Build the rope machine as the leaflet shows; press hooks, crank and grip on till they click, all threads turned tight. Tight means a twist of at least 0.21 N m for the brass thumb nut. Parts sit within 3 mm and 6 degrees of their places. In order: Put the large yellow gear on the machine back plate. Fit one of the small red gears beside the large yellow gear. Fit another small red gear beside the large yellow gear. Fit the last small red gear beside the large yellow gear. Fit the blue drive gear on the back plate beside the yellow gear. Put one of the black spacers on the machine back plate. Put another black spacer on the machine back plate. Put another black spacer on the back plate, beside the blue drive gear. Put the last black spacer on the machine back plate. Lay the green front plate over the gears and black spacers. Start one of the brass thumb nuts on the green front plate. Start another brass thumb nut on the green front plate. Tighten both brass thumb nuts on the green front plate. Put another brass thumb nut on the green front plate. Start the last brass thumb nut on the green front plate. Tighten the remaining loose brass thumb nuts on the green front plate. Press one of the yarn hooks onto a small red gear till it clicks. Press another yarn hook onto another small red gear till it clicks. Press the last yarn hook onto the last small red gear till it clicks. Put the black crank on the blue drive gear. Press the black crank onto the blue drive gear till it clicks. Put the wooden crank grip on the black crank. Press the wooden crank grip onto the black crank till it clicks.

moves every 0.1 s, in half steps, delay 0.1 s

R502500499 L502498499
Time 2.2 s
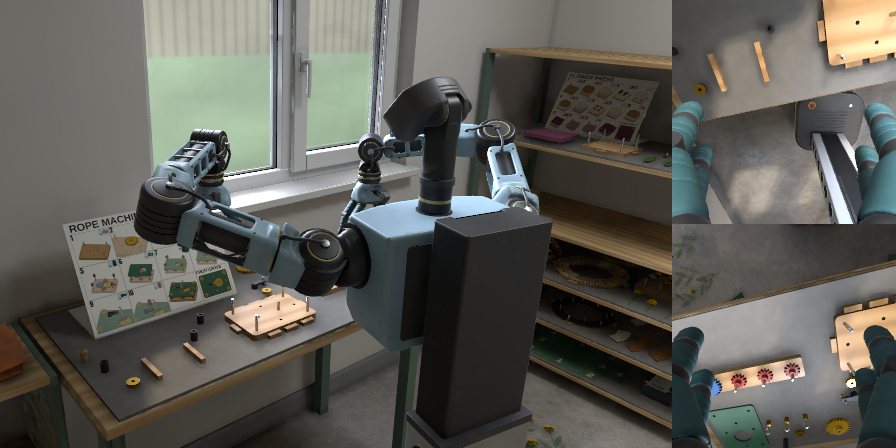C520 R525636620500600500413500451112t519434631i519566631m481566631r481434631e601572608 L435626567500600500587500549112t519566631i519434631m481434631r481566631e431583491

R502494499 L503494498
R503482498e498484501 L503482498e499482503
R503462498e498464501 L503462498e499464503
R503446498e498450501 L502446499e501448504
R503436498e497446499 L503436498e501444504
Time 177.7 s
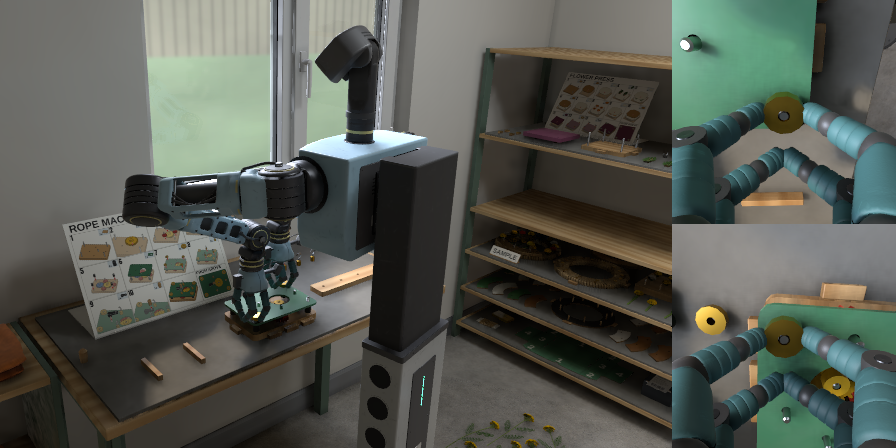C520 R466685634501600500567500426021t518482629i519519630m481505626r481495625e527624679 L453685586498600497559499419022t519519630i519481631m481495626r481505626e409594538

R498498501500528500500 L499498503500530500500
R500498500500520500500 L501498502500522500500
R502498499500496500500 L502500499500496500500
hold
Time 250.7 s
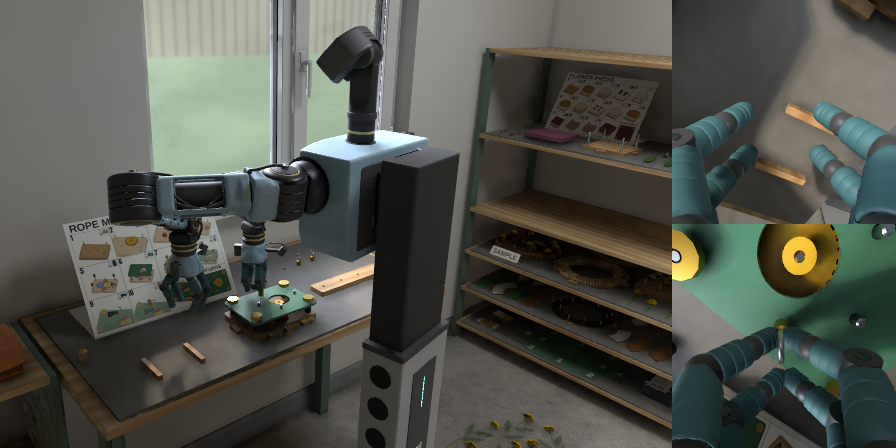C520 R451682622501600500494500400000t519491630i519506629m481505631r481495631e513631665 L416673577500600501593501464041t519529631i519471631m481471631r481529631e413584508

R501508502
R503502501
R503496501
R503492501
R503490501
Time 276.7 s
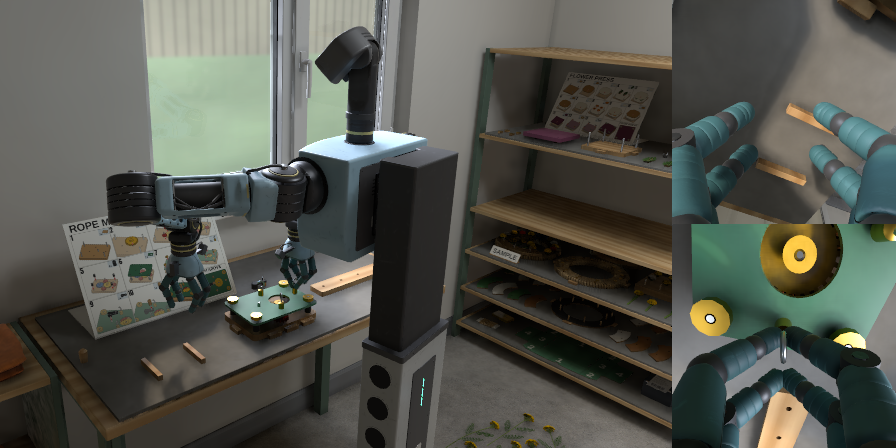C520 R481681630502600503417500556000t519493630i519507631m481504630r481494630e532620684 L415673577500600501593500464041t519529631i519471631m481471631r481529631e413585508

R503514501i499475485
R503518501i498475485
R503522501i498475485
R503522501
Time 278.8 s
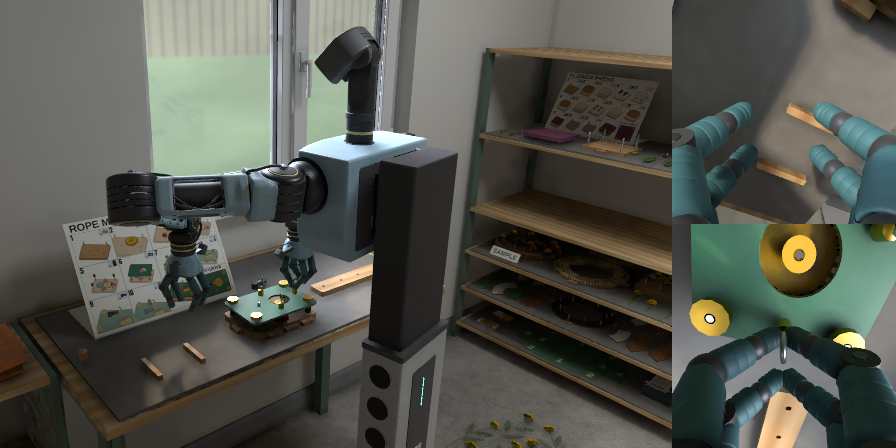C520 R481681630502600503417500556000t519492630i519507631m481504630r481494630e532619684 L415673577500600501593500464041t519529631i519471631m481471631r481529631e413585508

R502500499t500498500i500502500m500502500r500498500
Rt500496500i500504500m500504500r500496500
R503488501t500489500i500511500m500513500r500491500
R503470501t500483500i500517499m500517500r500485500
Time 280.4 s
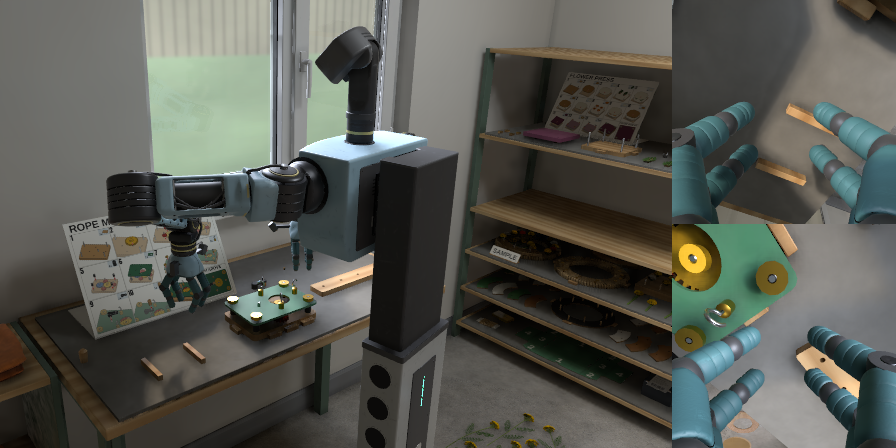C520 R482672644503600500504500600033t519476631i519525631m481524631r481476631e543617687 L415673577500600501593500464041t519529631i519471631m481471631r481529631e413585508

R476524533501614502500
R469524530501614502500
R459522525502614503500
R452522522502614503500
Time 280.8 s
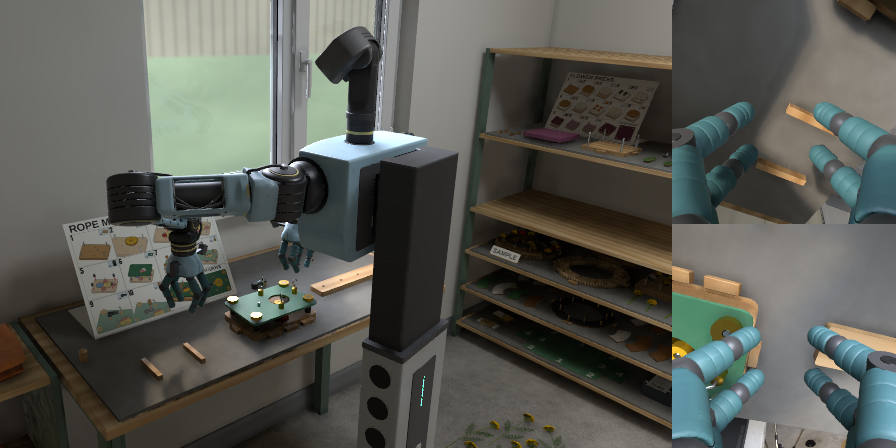C520 R476677649502600499568500573033t519476631i519525631m481524631r481476631e543620685 L415673577500600501593500464041t519529631i519471631m481471631r481529631e413585508

R444524517501614502500
R438524515501614502500
R431524512501614502500
R427522510503614501500
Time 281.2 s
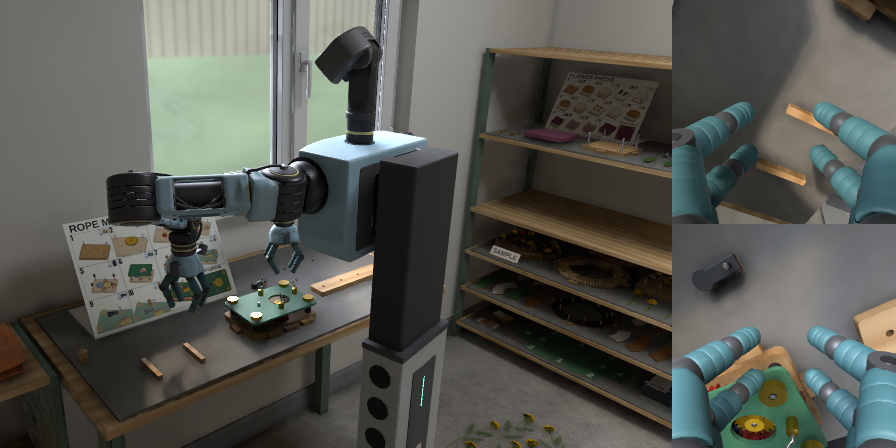C520 R465681653501600498599499512033t519476631i519525631m481524631r481476631e536626681 L415673577500600501593500464041t519529631i519471631m481471631r481529631e413585508

R422522508503614501500
R419522508503614501500
R421522507503610501500e436526446
R425520506503602501500
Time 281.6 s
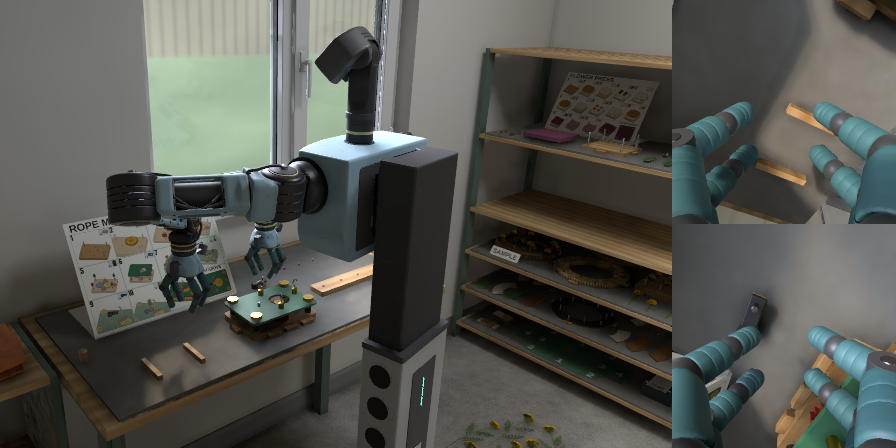C520 R451685655501600499584499445033t519476631i519525631m481524631r481476631e525630673 L415673577500600501593500464041t519529631i519471631m481471631r481529631e413585508

R443516504503580501500
R461510502504556502500
R479504502502530503500
hold
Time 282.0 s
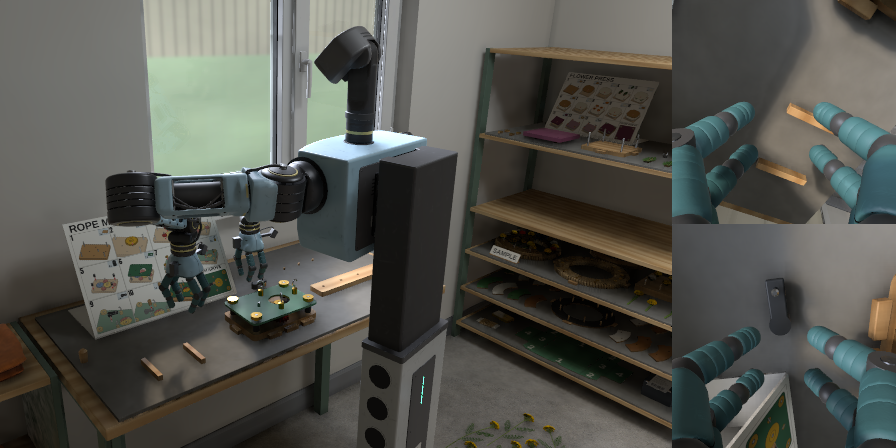C520 R442688655501600500556500417033t519476631i519525631m481524631r481476631e518632667 L415673577500600501593500464041t519529631i519471631m481471631r481529631e413584508

hold
R502498499
hold
R502500499
R502510499
R502524499
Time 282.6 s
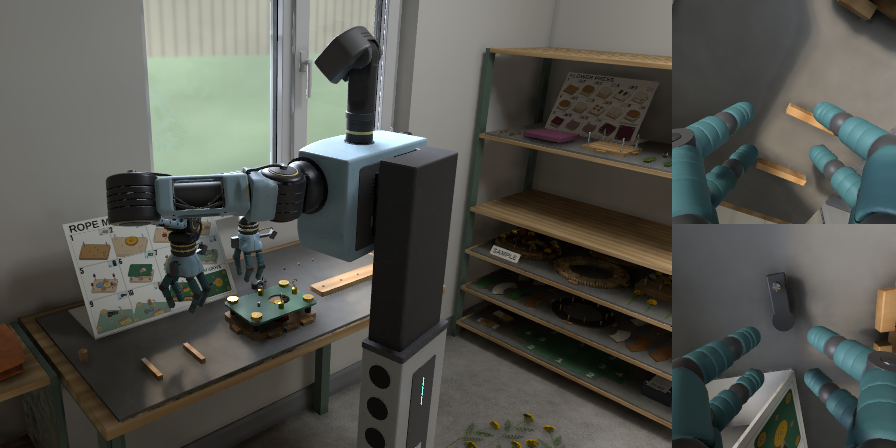C520 R442688655500600500555500416033t519476631i519525631m481524631r481476631e518632667 L415673577500600501593500464041t519529631i519471631m481471631r481529631e413584508

R503534501
R503540501
R503534501
R503524501
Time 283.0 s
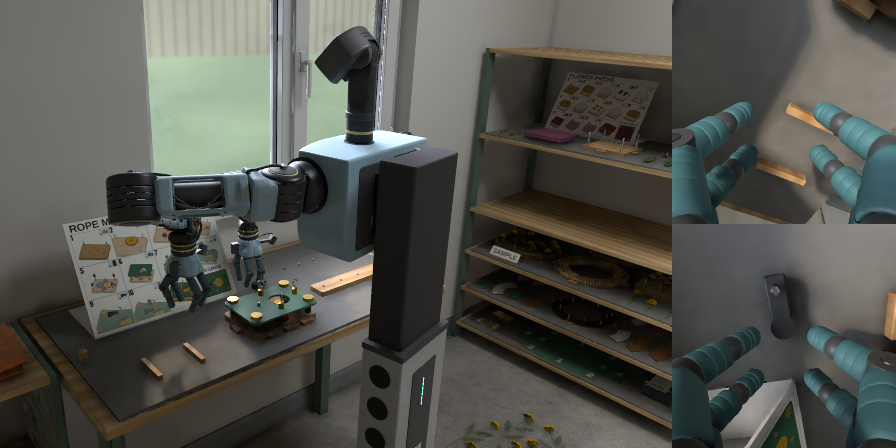C520 R442694655500600500555500417033t519476631i519525631m481524631r481476631e518633666 L415673577500600501593500464041t519529631i519471631m481471631r481529631e413584508

hold
hold
hold
hold
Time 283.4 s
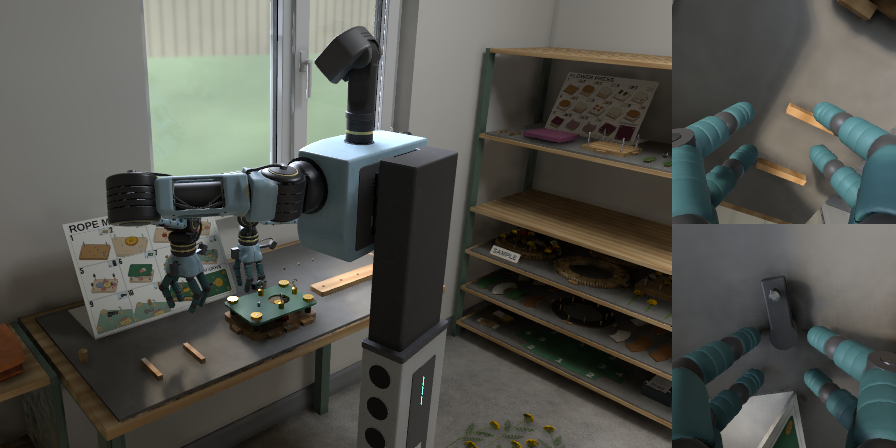C520 R442696655500600500555500417033t519476631i519525631m481524631r481476631e518634665 L415673577500600501593500464041t519529631i519471631m481471631r481529631e413584508

R502500499t500511500i500488500m500489500r500511500
R502502499
R502500499t500512500i500488500m500488500r500511500
R503498501t500502499i500495498m500496499r500504499
R503496501t500507496i500487494m500489495r500510495
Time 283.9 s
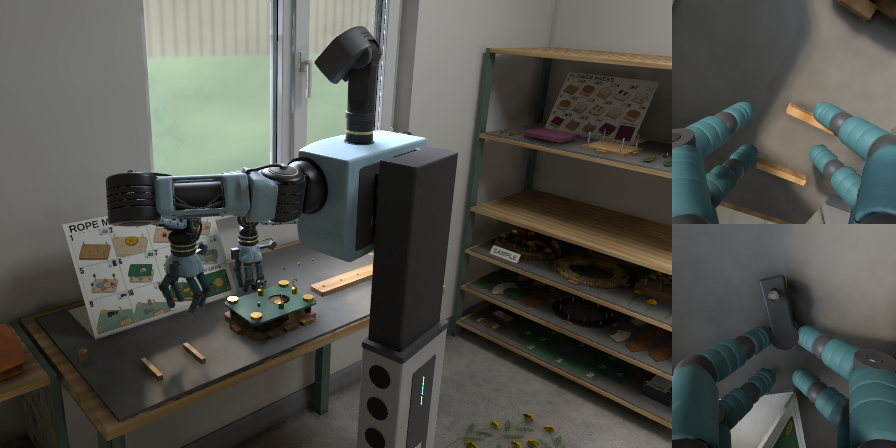C520 R442696655500600500555500417016t519485632i519517632m481513631r481487631e518634665 L415673577500600501593500464041t519529631i519471631m481471631r481529631e413584508

R503496501t500513493i500478488m500482490r500518490
R503494501t500516493i500476488m500481490r500519490
R503492501t500516493i500476488m500485492r500515492
R503484501r500514493
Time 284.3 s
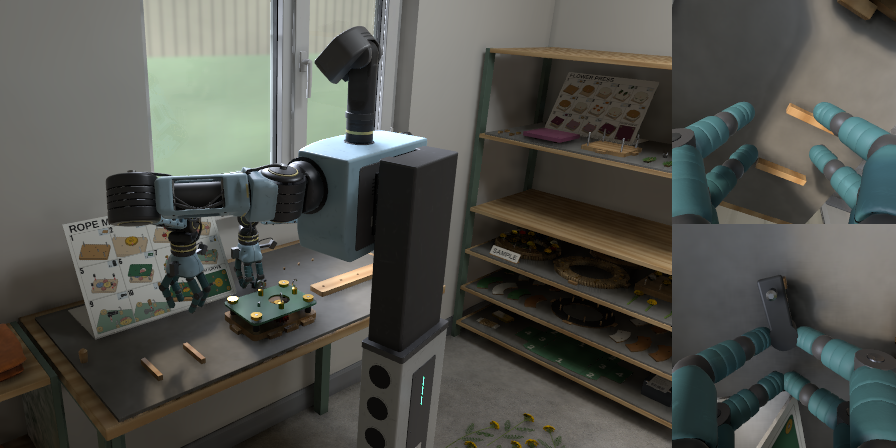C520 R442696655500600500555500417013t519485630i519515630m481505627r481494627e518634665 L415673577500600501593500464041t519529631i519471631m481471631r481529631e413584508

R503470498
R509446489
R518422476500498500500
R536406450500494500500
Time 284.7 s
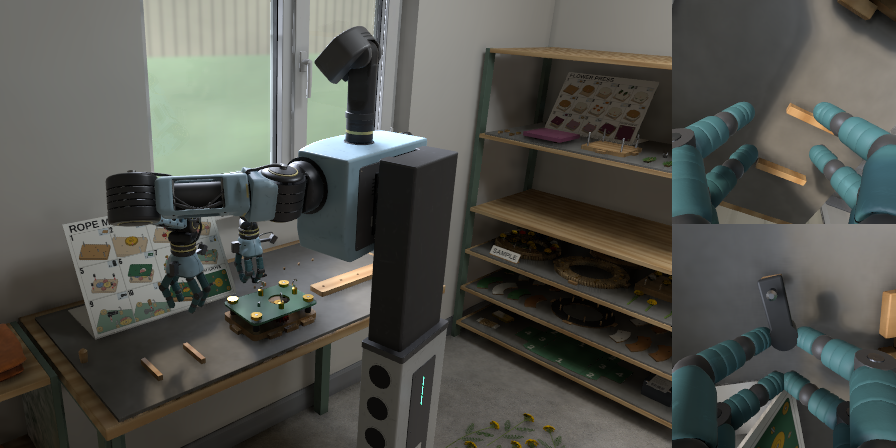C520 R443688654499600500555500417013t519485630i519515630m481505627r481494627e519632667 L415673577500600501593500464041t519529631i519471631m481471631r481529631e413584508

R551400421500490500500e509484521
R560402395499488498500e494466530
R557408379499486498500e470446531
R546428369499486496500e446438519
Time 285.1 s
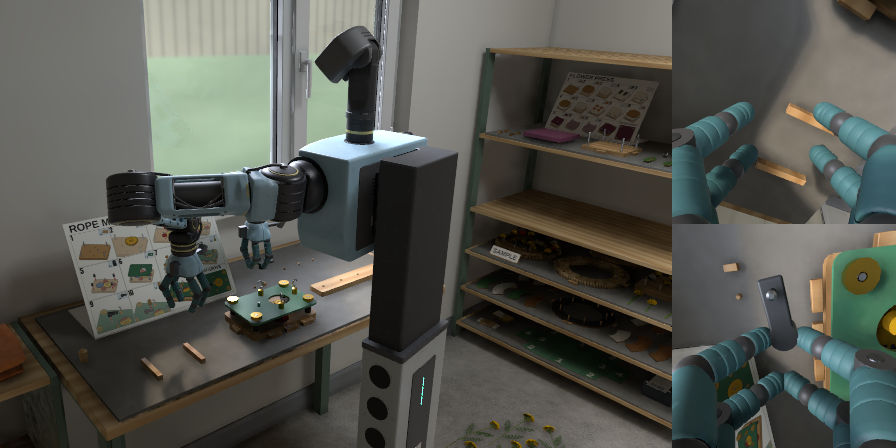C520 R451670637498600501560502420013t519485630i519515630m481505627r481494627e519628672 L415673577500600501593500464041t519529631i519471631m481471631r481529631e413584508

R531454365499486496500e429442494
R511488364498486497500e422462465
R497518368499486498500e428488442
R491550391497488499500
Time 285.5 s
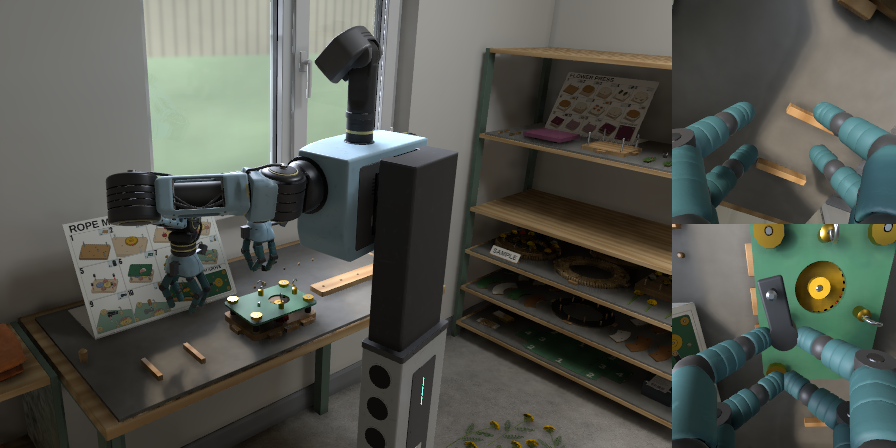C520 R454666614500600501567501426013t519485630i519515630m481505627r481494627e506620668 L415673577500600501593500464041t519529631i519471631m481471631r481529631e413584508

R492570419
R495568453497496499500
R499552477
R502530492
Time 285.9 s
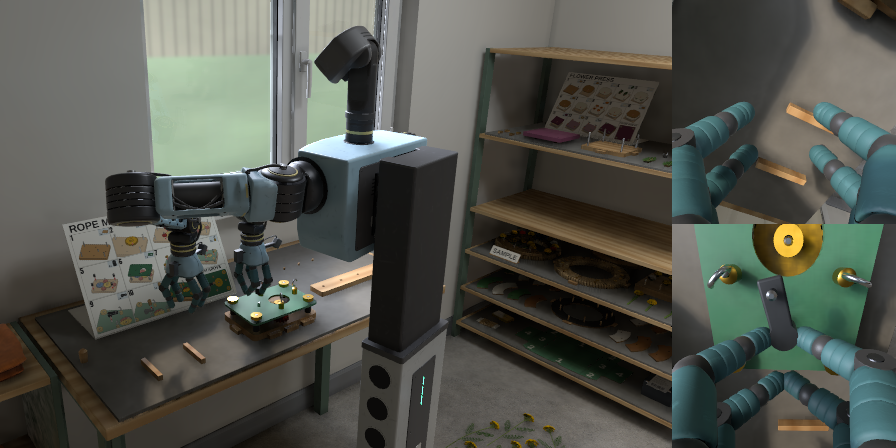C520 R452677603501600500570500428013t519485630i519515630m481505627r481494627e502624660 L415673577500600501593500464041t519529631i519471631m481471631r481529631e413584508

hold
hold
hold
hold
R504502502502504499500
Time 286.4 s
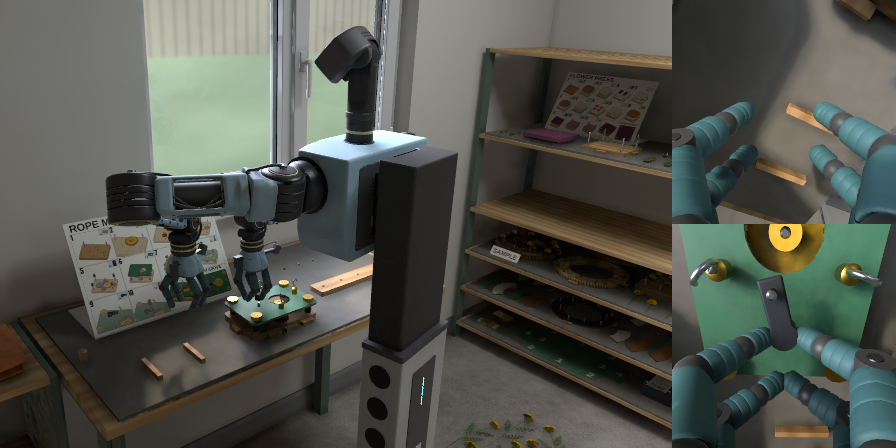C520 R452679603500600500570500428013t519485630i519515630m481505627r481494627e503625660 L415673577500600501593500464041t519529631i519471631m481471631r481529631e413584508

R505506504507510496500
R505508504508512494500
R503510501507508496500
R503512501
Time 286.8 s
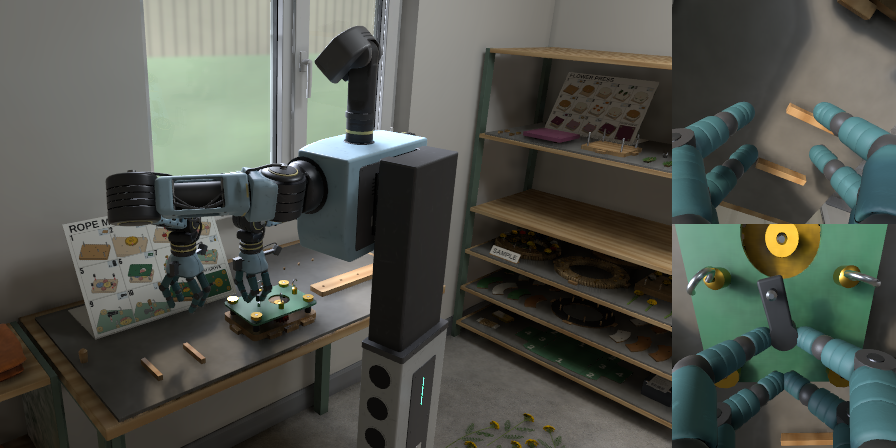C520 R453680603503600503566500425013t519485630i519515630m481505627r481494627e502625658 L415673577500600501593500464041t519529631i519471631m481471631r481529631e413584508

R501512502
R503512501
R503512501
R503510501
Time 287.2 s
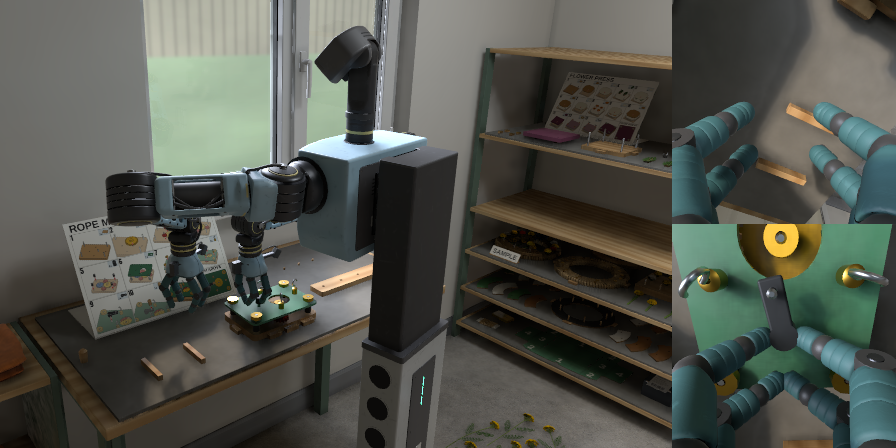C520 R453683603504600504565501424013t519485630i519515630m481505627r481494627e502626658 L415673577500600501593500464041t519529631i519471631m481471631r481529631e413584508

hold
R503502501
hold
hold
R503500501t500508497i500487495m500493497r500507497
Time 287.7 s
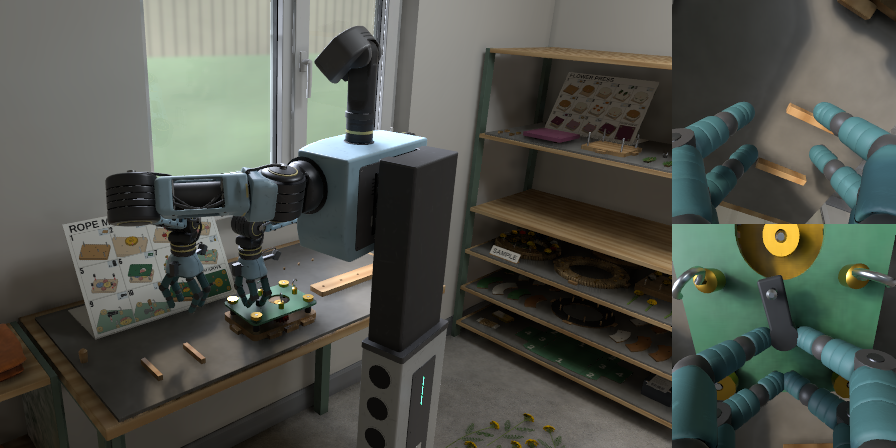C520 R452684603504600504565501424013t519485630i519515630m481505627r481494627e502626658 L415673577500600501593500464041t519529631i519471631m481471631r481529631e413584508

Rt501500500i500499500m500501500r500501500
Rt500498500i500502500m500502500r500498500
R503498501t500496500i500504500m500504500r500496500
R503492501
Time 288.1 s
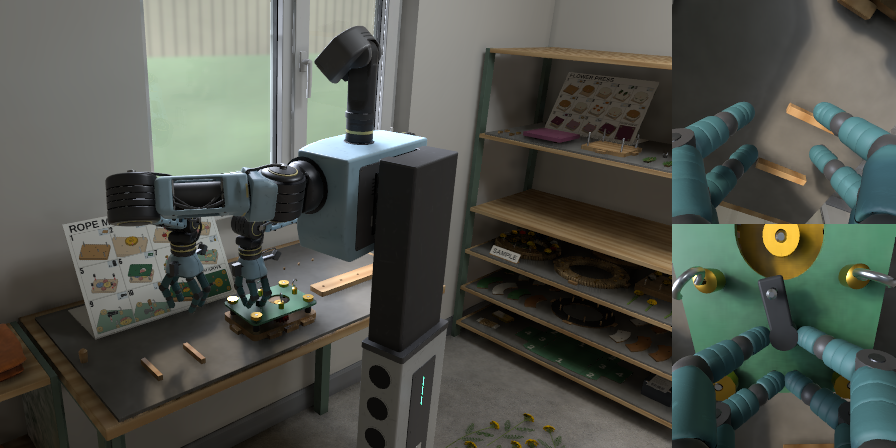C520 R452684603504600504565501424018t519483630i519517631m481508628r481492627e502626658 L415673577500600501593500464041t519529631i519471631m481471631r481529631e413584508

R503486501
R503478501i500502500m500507502r500493502
R503474501t500499501m500508503r500491503
R503478501t500499501m500509503r500491503
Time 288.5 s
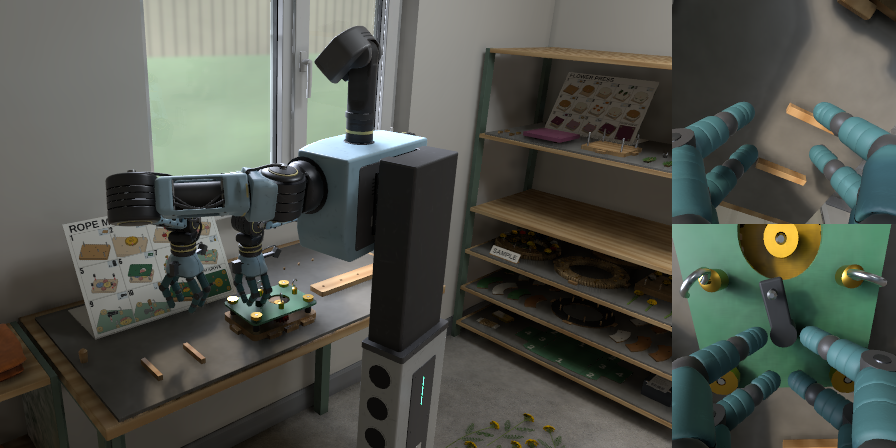C520 R453681603504600504565501424023t519481630i519520631m481514629r481486629e502625658 L415673577500600501593500464041t519529631i519471631m481471631r481529631e413584508

Rt500499501i500501500r500493502
Rm500504501
Rt500499500m500503501
hold
Rt500505500i500496500m500496500r500504500
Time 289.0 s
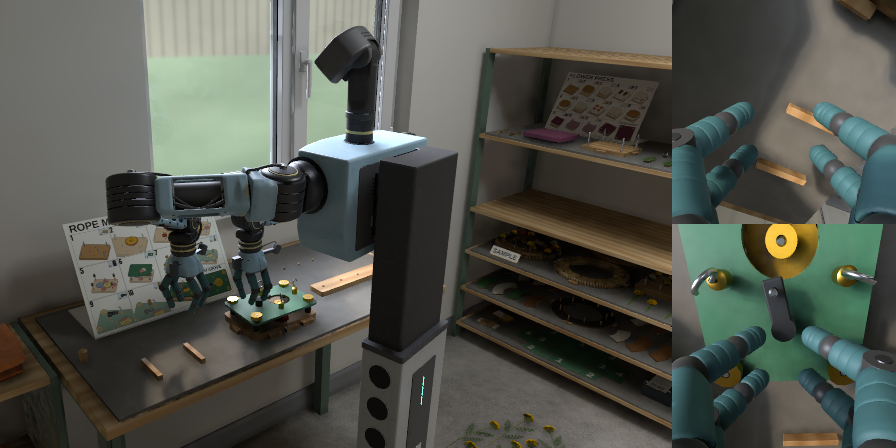C520 R453679603504600504565501424025t519479631i519521631m481520631r481480631e501624658 L415673577500600501593500464041t519529631i519471631m481471631r481529631e413584508

Rt500505500m500495500
R502502499t500505500i500496500m500495500
Rt500505500i500496500m500495500r500504500
R503502501t500505500i500496500m500495500r500504500
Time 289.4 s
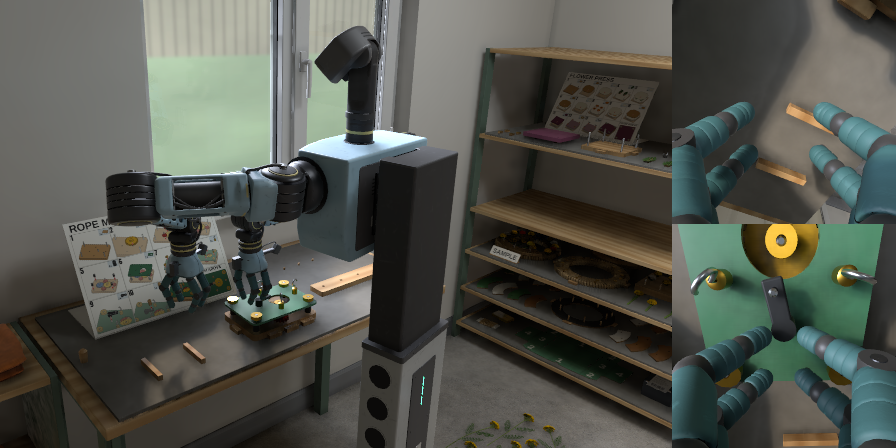C520 R452679603504600504565501424015t519485631i519517631m481515631r481484631e501625658 L415673577500600501593500464041t519529631i519471631m481471631r481529631e413584508

R503502501t500505500i500496500m500495500
R503504501t500505500i500496500m500495500r500504500
R503506501t500505500i500496500m500495500r500504500
R503510501t500505500i500496500m500495500
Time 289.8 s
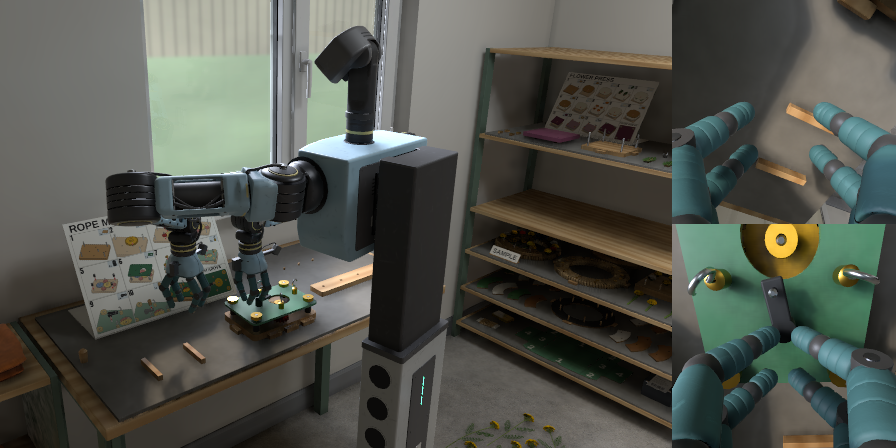C520 R452680603504600504565501424005t519491631i519512631m481510631r481488631e501625658 L415673577500600501593500464041t519529631i519471631m481471631r481529631e413584508

R503512501t500501500i500496500m500495500r500504500
R502516499t500499500i500496500m500496500r500504500
R502520499t500499500i500501500
R503522501i500501500r500504500
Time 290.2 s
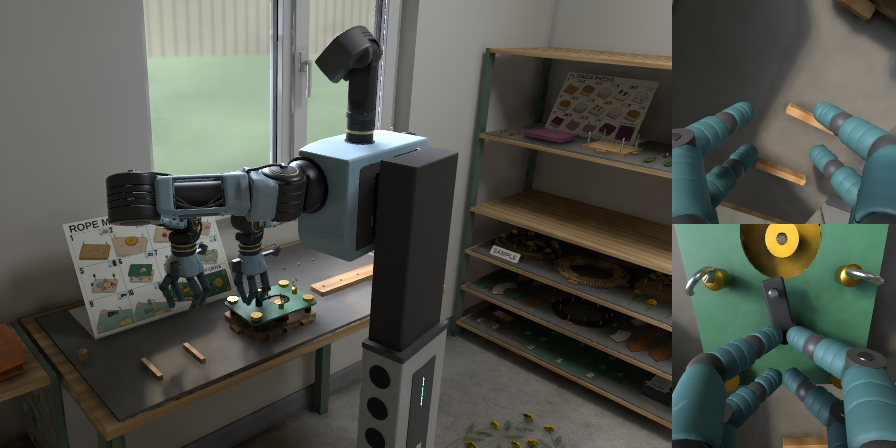C520 R452681603504600505565501424002t519491631i519509631m481506632r481491631e501625658 L415673577500600501593501464041t519529631i519471631m481471631r481529631e413584508

R503522501t500503499i500497499m500495498r500503499
R503522501t500509497i500487495m500486493r500513494
Rt500514493i500478489m500477486r500521487
Rt500516492i500475487m500475484r500524486
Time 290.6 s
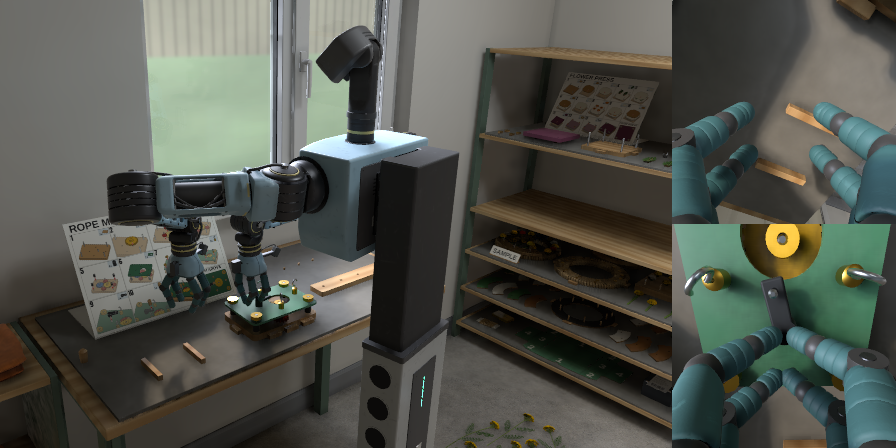C520 R452681603504600505566501424002t519491630i519510630m481504631r481494630e501625657 L415673577500600501593500464041t519529631i519471631m481471631r481529631e413584508

R503514501r500523486
R503506501
R503498501
R503492501
R503490501
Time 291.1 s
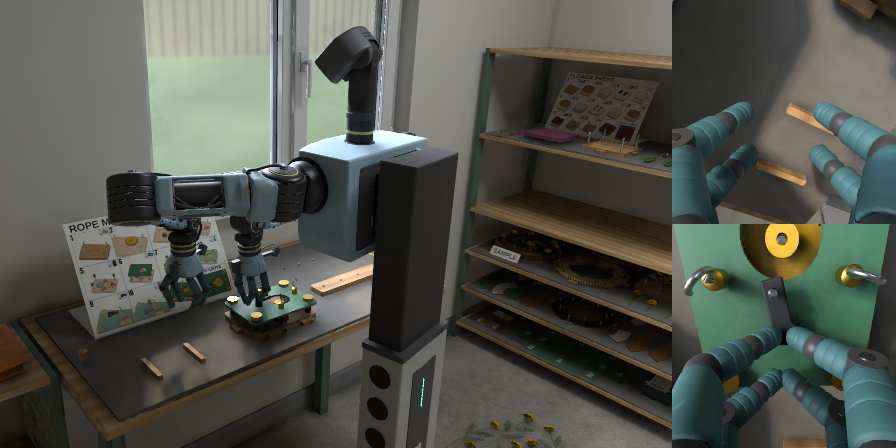C520 R452681603504600504565501424002t519491630i519509630m481504631r481494630e501625658 L415673577500600501593500464041t519529631i519471631m481471631r481529631e413585508

hold
hold
Rm500477485r500522487
R503494501t500509495i500484491m500486491r500513492
Rt500496499i500501498m500505498r500496498
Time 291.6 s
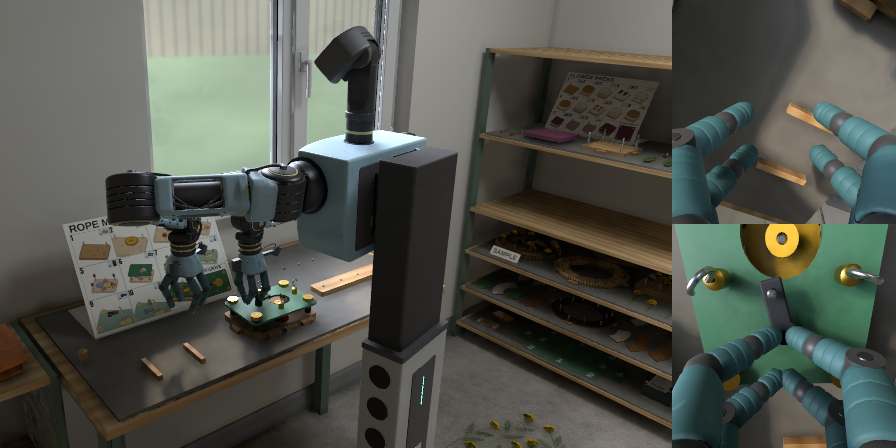C520 R452681603504600504565500424002t519491630i519509631m481504631r481493630e502625658 L415673577500600501593500464041t519529631i519471631m481471631r481529631e413584508

R503496501t500486500i500513500m500519500r500484500
R503500501t500484501i500516501m500520501r500483501
R502508499t500488502
R502514499t500496501i500507501m500508501r500493501
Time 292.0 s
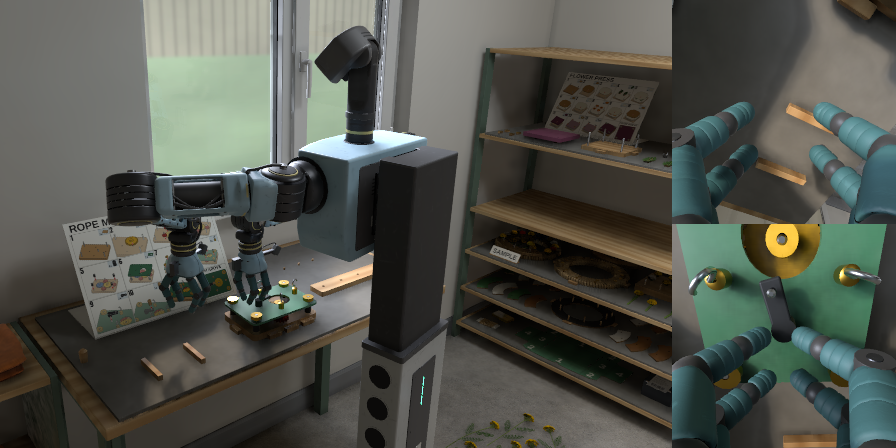C520 R452680603503600504565501424025t519478631i519520631m481519631r481480630e501625658 L415673577500600501593500464041t519529631i519471631m481471631r481529631e413584508

R503518501
R503516501m500501500
R503512501
hold
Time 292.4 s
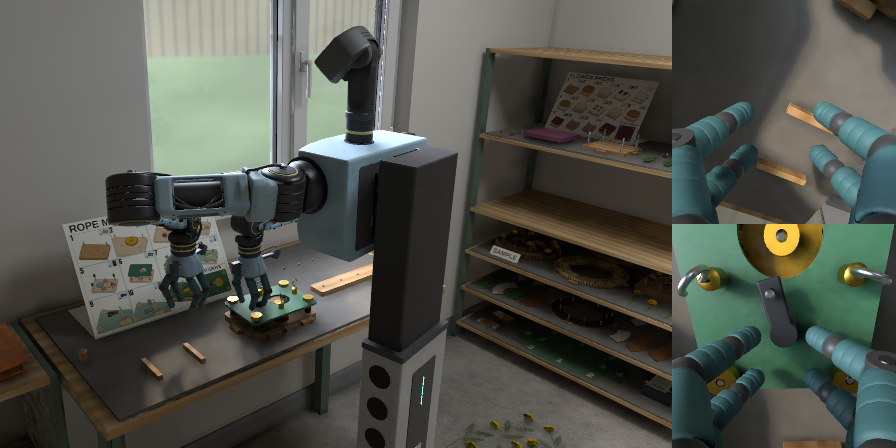C520 R452683603504600504565501424031t519476631i519524631m481524631r481476631e502626658 L415673577500600501593500464041t519529631i519471631m481471631r481529631e413584508

R503504501
hold
hold
hold
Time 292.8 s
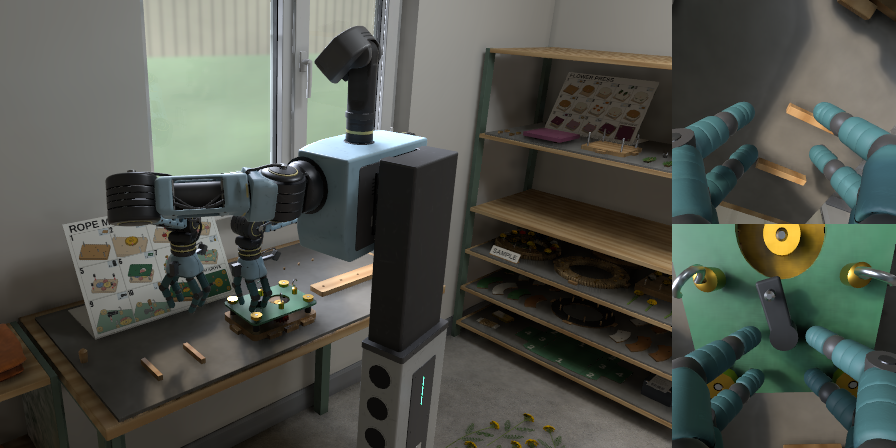C520 R452684603504600504565501424031t519476631i519524631m481524631r481476631e502626658 L415673577500600501593500464041t519529631i519471631m481471631r481529631e413584508

Rt500507500i500494500m500494500r500506500
Rt500513500i500488500m500488500r500512500
Ri500488500m500488500
Rt500503499i500495499m500496499r500504499
Rt500507496i500488495m500491496r500509496
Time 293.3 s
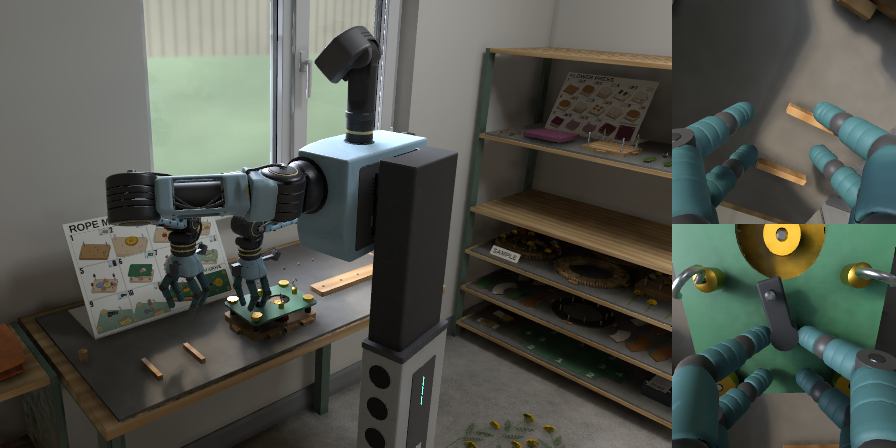C520 R452684603504600504565501424015t519485632i519517632m481514631r481486631e502626658 L415673577500600501593500464041t519529631i519471631m481471631r481529631e413584508

Rt500513493i500479489m500483491r500517491
R503498501t500517492i500475487m500480489r500520489
R503494501t500516493i500476488m500485492r500515492
Rt500517493i500475487m500486493r500514493
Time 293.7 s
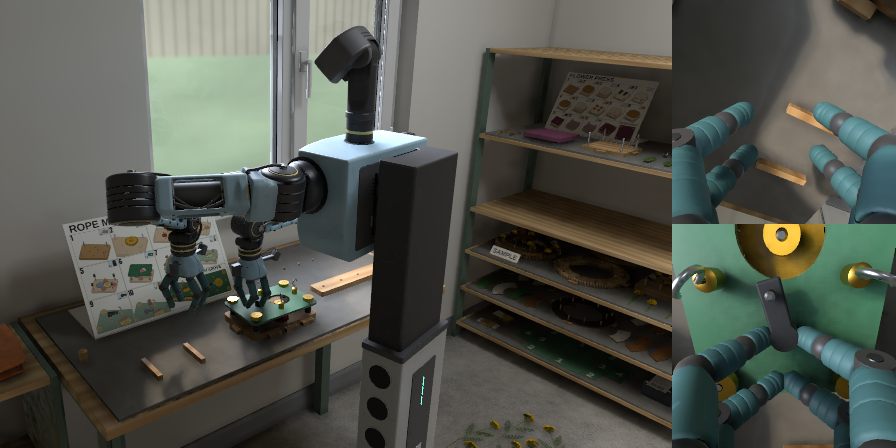C520 R452684603504600504565501424013t519486630i519515631m481505627r481494626e502626658 L415673577500600501593500464041t519529631i519471631m481471631r481529631e413584508

R503494501
hold
hold
hold
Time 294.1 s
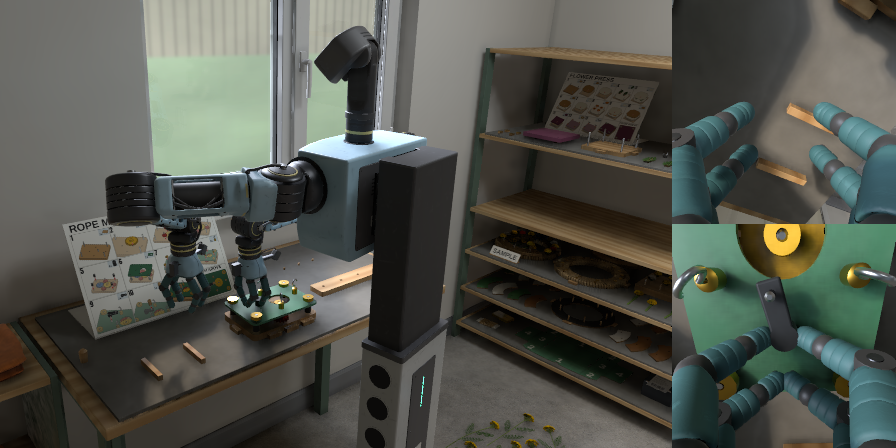C520 R452684603503600504565501424013t519486631i519515631m481505627r481495627e502626658 L415673577500600501593500464041t519529631i519471631m481471631r481529631e413584508

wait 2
Rt500509497i500487495m500493497r500507497 L491486494498494501500t500495500i500505500m500505500r500496500
R504498499t500501500i500501500m500500499r500500499 L476474485497484499500
R504500499t500498500i500502500m500502500r500498500 L450466471496466501500t500497499
Rt500496500i500504500m500504500r500496500 L428470456491452501500t500489497i500516496m500516496r500483496
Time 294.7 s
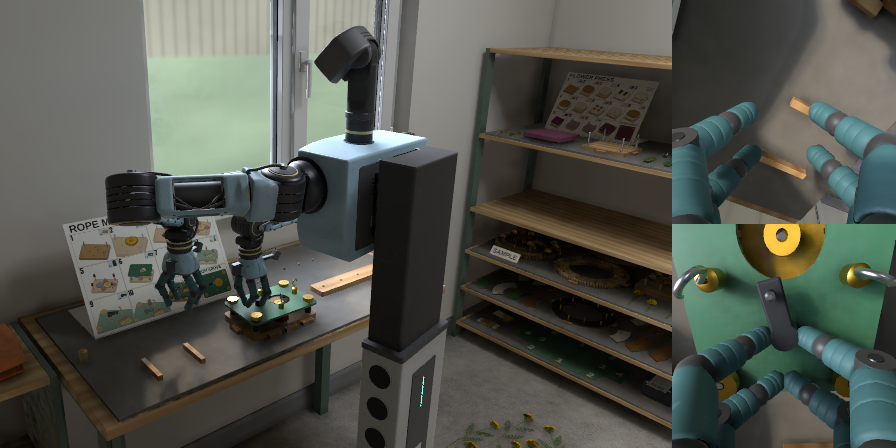C520 R452684603503600504565501424017t519484631i519517631m481507627r481493627e502626658 L411669575500600499596500473033t519524631i519475631m481475631r481525631e414584505

R502488499t500490500i500509500m500512502r500489502 L408488448489440502500t500499500i500501500m500501500r500499500
R503470501t500490500i500508500m500514503r500486503 L398512443489434502500t500501501
R509442511t500494500i500505500m500513503r500487503 L392536442488432500500
R522420526m500509502r500491502 L390548443488432500500m500496501
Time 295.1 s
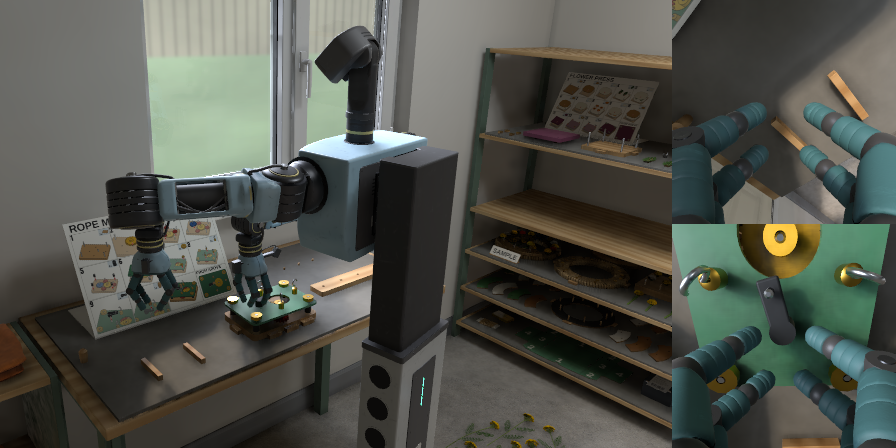C520 R453679603503600504565501424034t519474631i519525631m481519630r481481630e502624659 L393670565502600493599499511029t519523631i519478631m481478631r481523630e415584502

R544404552498500501500r500494501e521458568 L390556443489432498500t500501500e483514540
R566402579e538434597 L392558445489432498500
R584420598498500501500e565426613 L394554448490434499500
R593446609498500501500 L402550452490438499500
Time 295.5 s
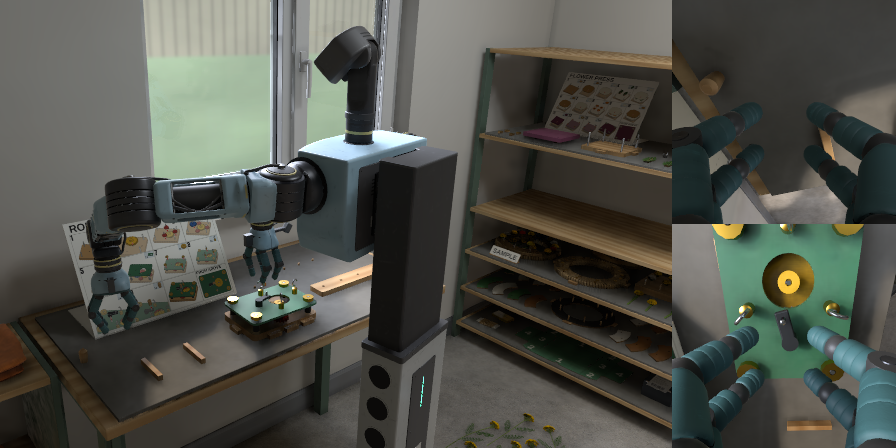C520 R462663615501600503565501424034t519474631i519525631m481524631r481476631e508615674 L373680555509599488586498550031t519524631i519477631m481476631r481524631e412588510

R598488613497500499500m500501501 L424538464493452500500
R599526614497500499500 L449528476496468501500
R596552609497500499500m500501500 L475514488498482501500
R589562602498500501500 L491506494
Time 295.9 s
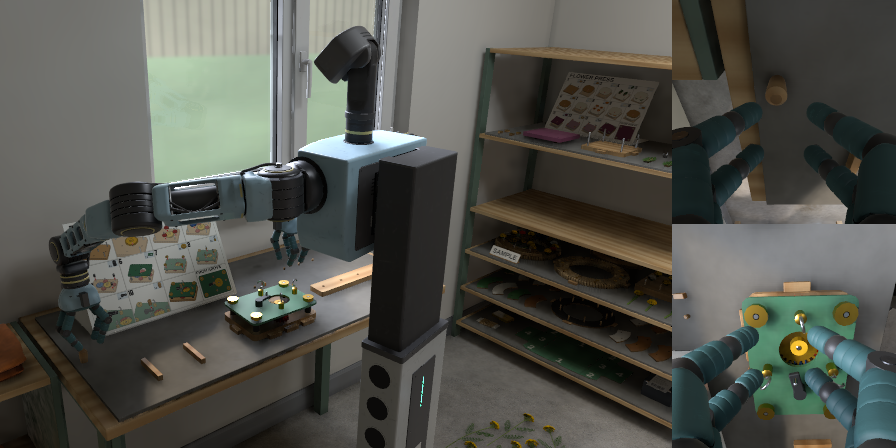C520 R479665635500600501565501424034t519474631i519525631m481525631r481475631e533610688 L362686550513598488572499569031t519524631i519477631m481476631r481524631e410593519

R572554580e620492519 L499500498
R551538555500500500500
R527520530
hold
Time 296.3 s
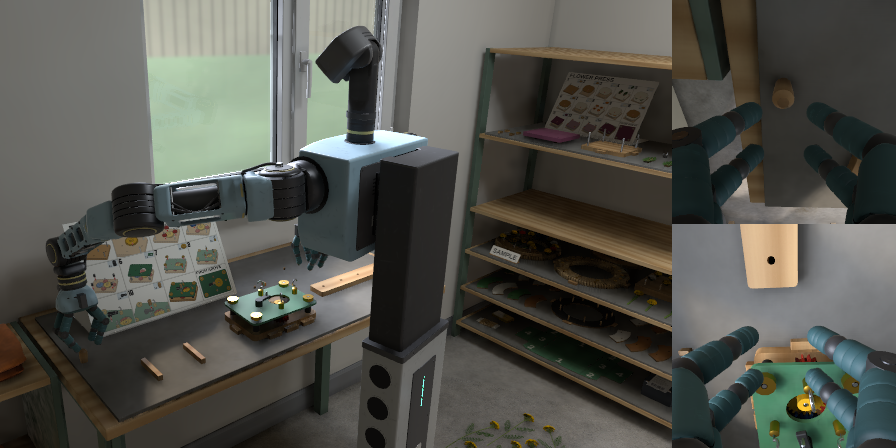C520 R489672646499600500565500424034t519474631i519525631m481525631r481475631e550609691 L362686550512598488571500570031t519524631i519477631m481476631r481524631e410594519

hold
hold
hold
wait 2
L503508498
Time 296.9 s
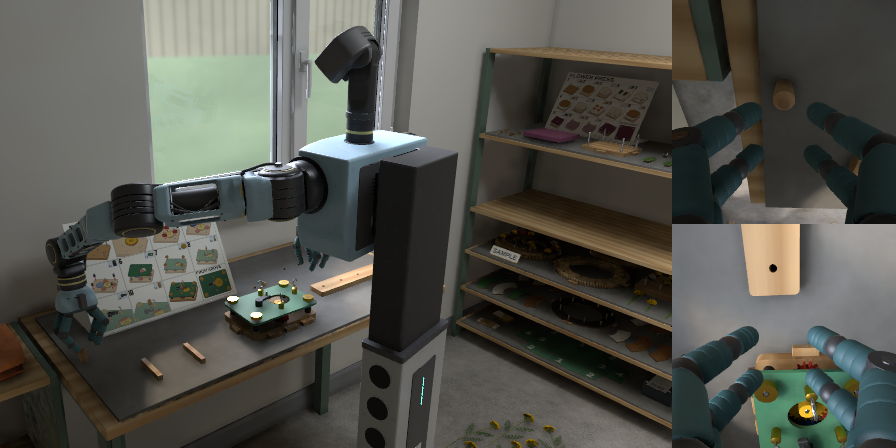C520 R489673646500600500565500424034t519474631i519525631m481525631r481475631e551609691 L362686550512598488571500570031t519524631i519477631m481476631r481524631e410594519

L503518498
L505526497
L505528497
L507524496
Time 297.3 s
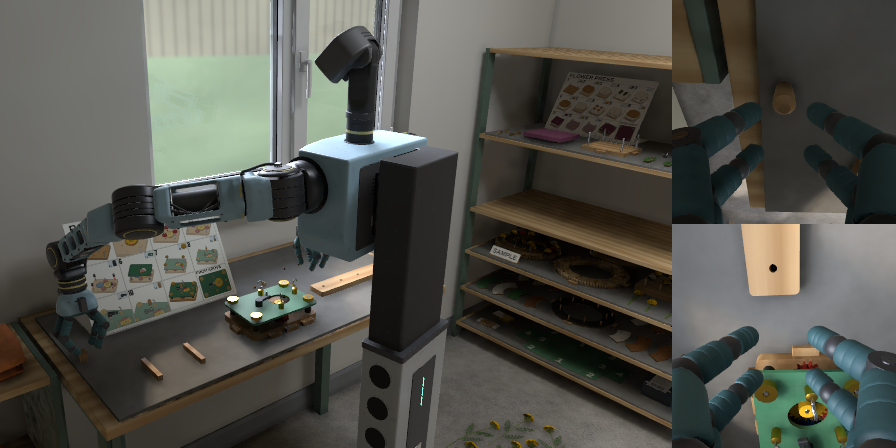C520 R489673646500600500565500424034t519474631i519525631m481525631r481475631e551609691 L362690550512598488571500570031t519524631i519477631m481476631r481524631e410596520

L505516497
L503508498
hold
hold
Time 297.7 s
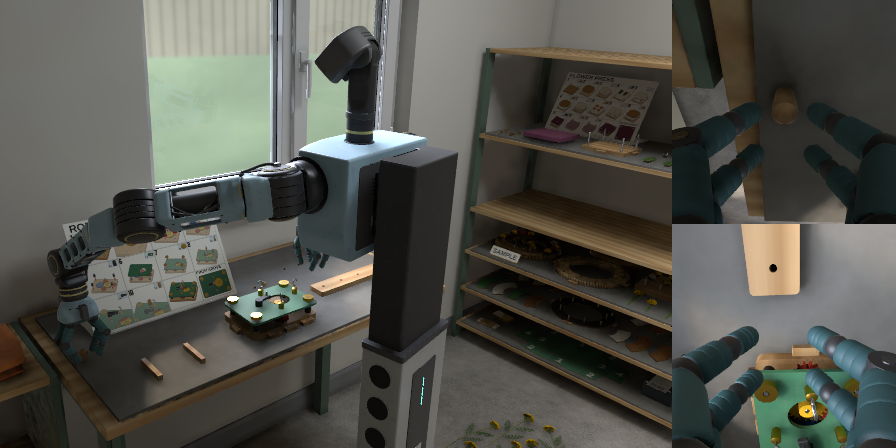C520 R489673646500600500565500424034t519474631i519525631m481525631r481475631e551609691 L362693549512598488571500570031t519524631i519477631m481476631r481524631e410597521

hold
L503500501t500488500i500511500m500512500r500489500
hold
Lt500489500i500511500m500511500r500489500
L502496499t500499500i500499500r500496500
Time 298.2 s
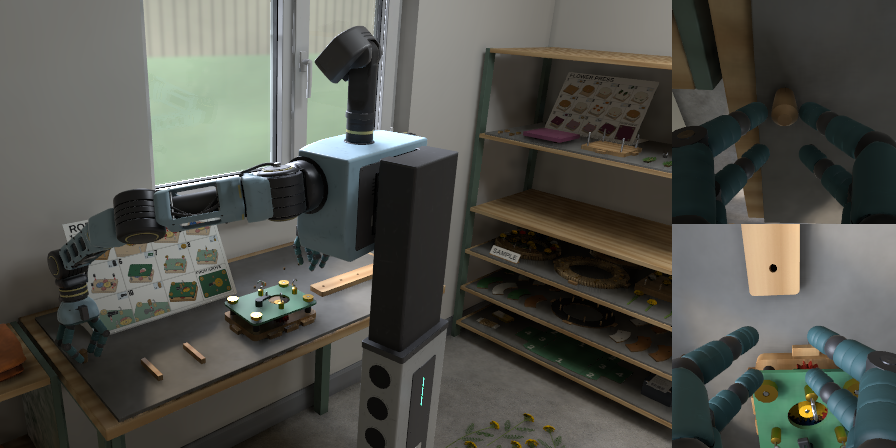C520 R489673646500600500565500424034t519474631i519525631m481525631r481475631e551609691 L362693550512598488571500570016t519515632i519483631m481485631r481516631e410597521

Lt500498499i500502499m500501500r500498500
L502496499t500492496i500512495m500509496r500492496
L503494501t500485494i500522491m500518491r500483492
L503490501t500482492i500528486m500523487r500478488
